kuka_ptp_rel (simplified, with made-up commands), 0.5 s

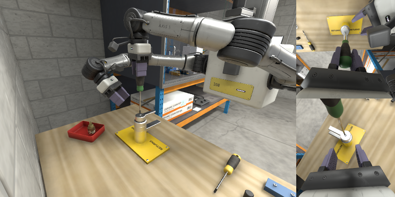R joints 96 31 -100 61 -39 98 76, 587 -184 209, -50 50 -71, 71 71 0, 52. L joints 107 -7 -85 59 104 -101 -117, 535 -129 328, -2 -1 -100, -9 -100 1, 28. Torso joints 324. Base. Camera 804 343 426, -52 -78 -36, -84 55 2

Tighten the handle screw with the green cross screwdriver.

R: PTP_REL {A1 -0.09, A2 -0.01, A3 -0.02, A4 -0.02, A5 -0.04, A6 -0.06, A7 -0.07}
L: PTP_REL {A1 2.25, A2 1.46, A3 -4.10, A4 2.56, A5 3.57, A6 3.78, A7 60.87}
L: GRIP(0.1)
SET_torso({t1 1.1})
